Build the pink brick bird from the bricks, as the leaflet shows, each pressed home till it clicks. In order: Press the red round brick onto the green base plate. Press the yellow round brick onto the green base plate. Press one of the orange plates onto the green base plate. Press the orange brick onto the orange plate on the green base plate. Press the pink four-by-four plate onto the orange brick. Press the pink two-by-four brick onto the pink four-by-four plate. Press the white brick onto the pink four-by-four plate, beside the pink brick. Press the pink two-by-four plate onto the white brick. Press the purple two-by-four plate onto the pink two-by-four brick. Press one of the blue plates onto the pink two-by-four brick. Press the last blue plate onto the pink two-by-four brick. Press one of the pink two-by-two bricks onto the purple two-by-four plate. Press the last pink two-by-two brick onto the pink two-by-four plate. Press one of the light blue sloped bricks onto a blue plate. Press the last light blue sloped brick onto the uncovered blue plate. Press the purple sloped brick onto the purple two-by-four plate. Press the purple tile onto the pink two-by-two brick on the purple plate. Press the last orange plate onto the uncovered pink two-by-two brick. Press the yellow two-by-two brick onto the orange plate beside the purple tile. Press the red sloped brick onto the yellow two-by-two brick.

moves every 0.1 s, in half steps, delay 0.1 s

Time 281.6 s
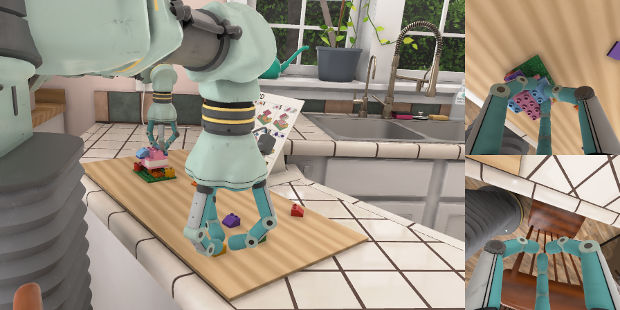C516 R498563358500600500542500409012t500485633i512507633m488507633e460498298 L446589556499600499583502556021t500512641i521495644m479495644e376524556

Rt500453515i544526516m455526516
Rt500447508i546527508m454527508
Rt500462500i537521499m463521499
Rt500477497
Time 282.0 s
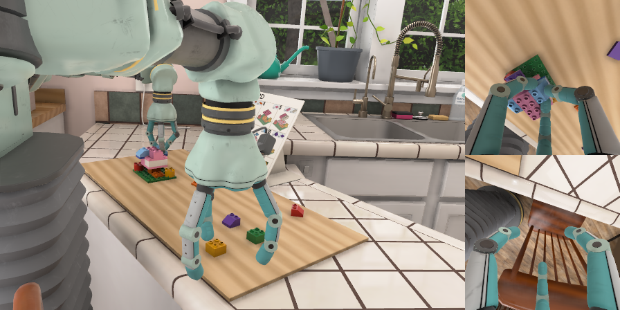C516 R498563358500600500542500409116t500433650i557533650m443533650e460498298 L446589556499600499583502556021t500512641i521495644m479495644e376524556

Li478501491m521501491
Ri503502499
hold
Rt500508500i496498500m504498500 L496508495i489503496m511502496
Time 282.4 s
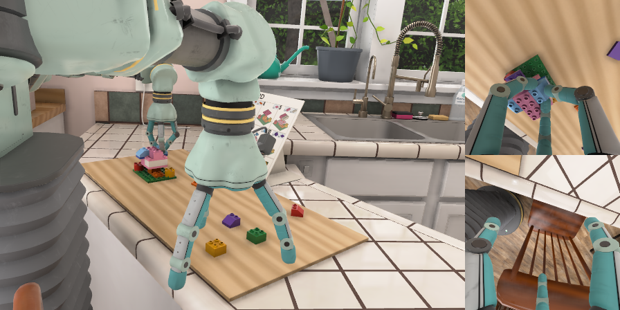C516 R498563358500600500542500409142t500418647i571541647m429541647e460498298 L446589556499600499583502556021t500512641i521495644m479495644e376524556

Rt500506500 L501502498i499500500m501500500
Rm503498499 L504498500t500501500i501499500m499499500
Rt500502499i497498499m502499499 L507498504t500503500i502498500m498498500
Ri497498499m503498499 L507496504t500505500i502498500m497498500
